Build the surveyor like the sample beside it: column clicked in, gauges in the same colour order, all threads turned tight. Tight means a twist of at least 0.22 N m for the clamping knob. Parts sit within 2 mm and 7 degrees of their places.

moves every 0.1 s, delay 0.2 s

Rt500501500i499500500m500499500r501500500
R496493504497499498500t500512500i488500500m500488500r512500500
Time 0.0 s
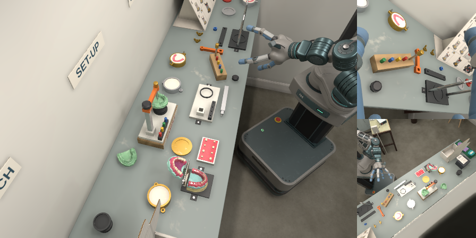C555 R578681465438548563568492573160t500407658i593500658m500593658r407500658e680627429

R489482510492498495500
R480470518485497491500t500511499i489500499m500489499r511500499
R473460525480496488500t500511499i490500499m500490499r510500499
R470459527478494488500t500512500i489500500m500489500r511500500
R472468526479494489500t500512500i488500500m500488500r512500500
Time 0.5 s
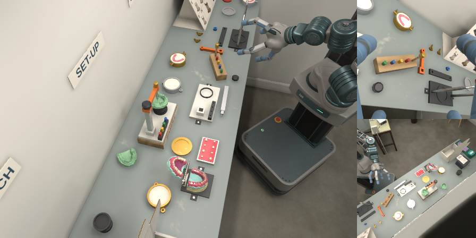C555 R571671471443566549565499576137t500423657i578500658m500579657r421500657e676628427

R474477524481494489500t500513500i488500500m500488500r512500500
R474489524483496486500t500512500i488500500m500488500r512500500
R473502525485497483500t500512500i488500500m500488500r512500500
R475511524489498482500t500512500i488500500m500488500r512500500
R480518521493500482500t500512500i488500500m500488500r512500500
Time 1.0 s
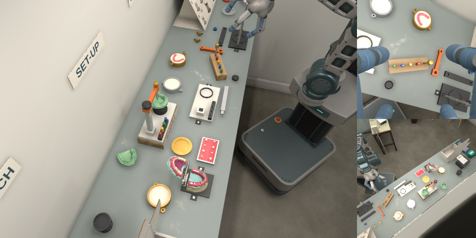C555 R556662485463591518560509580096t500444657i559500658m500559658r441500658e643626438

R481523514496500484500t500512500i488500500m500488500r512500500e447515526
R482529511497500484500t500512500i488500500m500488500r512500500
R484535512497500484500t500512500i488500500m500488500r512500500
R482539516497500484500t500512500i487500500m500487500r512500500
R482540514497500484500t500512500i487500500m500487500r513500500
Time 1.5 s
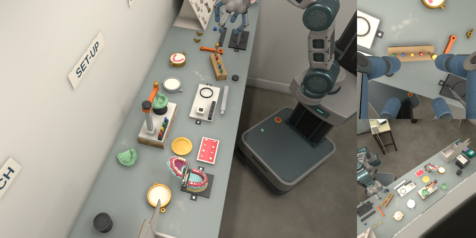C555 R549674492491599511561497579062t500462657i543500658m500543658r457500658e614635456

R482539513497500484500t500512500i487500500m500487500r513500500
R483539514497500484500t500508500i487500500m500487500r513500500
R484537513497500485500t500505500i489500500m500489500r511500500
R486531511498500487500t500503500i494500500m500494500r506500500
R491521507499500491500t500505498i493500497m500493497r507500497e478515517
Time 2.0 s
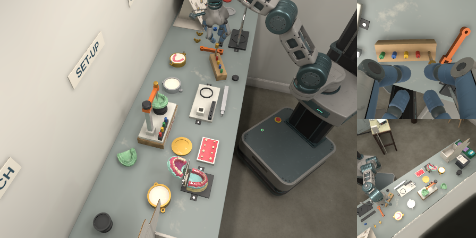C555 R540695500520598505558483580028t500477658i524500658m500524658r476500658e590650471

Rt500515493i480500489m500480489r520500489
R500501500t500500501i499500500m500499500r501500500
Ri505500503m500505503
Rt500493503
hold
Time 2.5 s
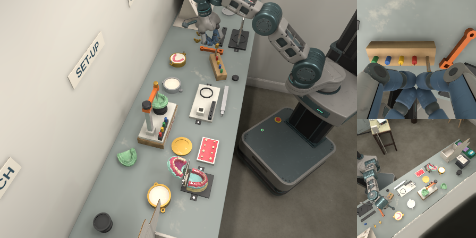C555 R538700501528596505556479580015t500482657i516500656m500516656r484500655e584654475

R502502500t500499500
R506511500
R511521500
R516530499
R518533500499499500500
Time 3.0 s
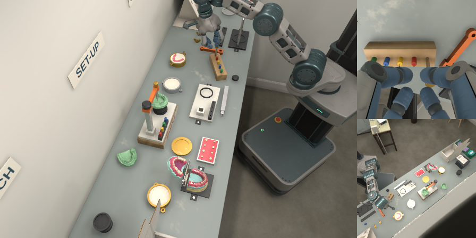C555 R540705501528596505556480580022t500480658i520500657m500520657r480500657e587655474

R514530500
R509526501
R504523500
R502518500t500505500i495500500m500495500r504500500
R500511500
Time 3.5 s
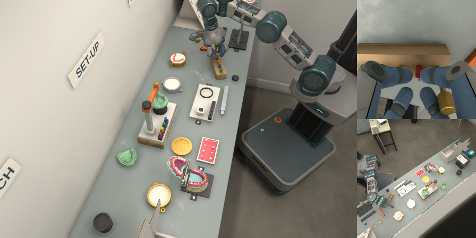C555 R547720501528596504556480581022t500480658i520500657m500520657r480500657e590664474

Rt500505500i495500500m500495500r505500500
Rt500505500i495500500m500495500r505500500
Rt500505500i500500499m500500499r504500500
Rt500505499i500500499m500500499r505500500
Rt500501499i498500499m500498499r501500500
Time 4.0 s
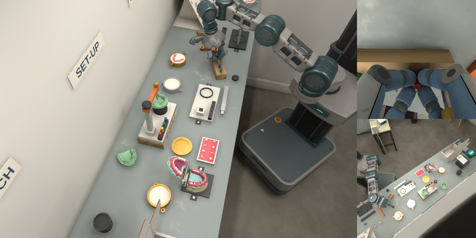C555 R547723501528596504556480581010t500488658i516500658m500516658r486500658e590666474

Rt500504498i491500497m500490497r506500497
Rt500507496i486500494m500486494r510500494
hold
hold
hold
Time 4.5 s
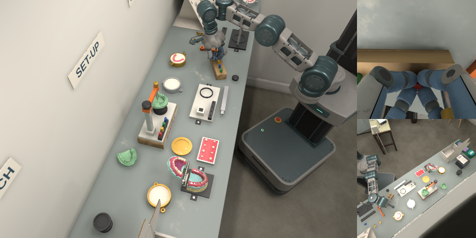C555 R547723501528596504556480581007t500489657i514500657m500515658r488500657e590666474

Ri489500495
R501497500
R501486500
R500474500
R500465500
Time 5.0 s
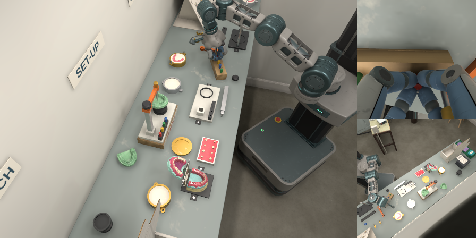C555 R547721501528596504555480581007t500489657i514500658m500515658r488500657e591664474

R500462500
R500461500
R500461500
R500460500
R500461499500500501500i488501494m501487494
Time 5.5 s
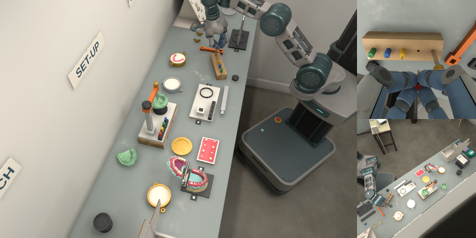C555 R547699501528596504555480581007t500489657i514500658m500515658r488500657e592650472

R499463494499497503500
R499467488499492507500i488501494r510501495e513479492
R499473480498482514500t500506497i489501494m501488494r509501495e532471479
R500479472498474521500i488501494m501487493r509501495
R499484461500470525500t500507496i487501493m501486492r511501494
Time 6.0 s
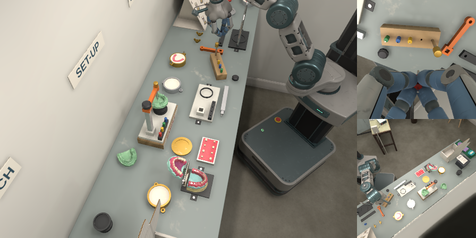C555 R546683497516599505546488588007t500489657i514500658m500514658r488500657e599639468

R497488453501467524500t500508496i485501492m501484491r513501493
R495492451503460516500t500509495i484501491m501484491r513501492
R494496451506454509500i484501491m501484491r513501492
R493499448508449506500i484501491m501484491r513501492
R494499447509448505500i484501492r513501493
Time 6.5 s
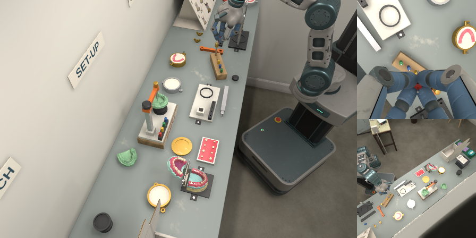C555 R543677473478598504481492598006t500489657i514500657m500514658r488500656e621630448

R494501446510448504500
R493504444511448504500
R493507447512448506500e511508479
R494513451513450506500e512508478
R494521451514458502500e504517474
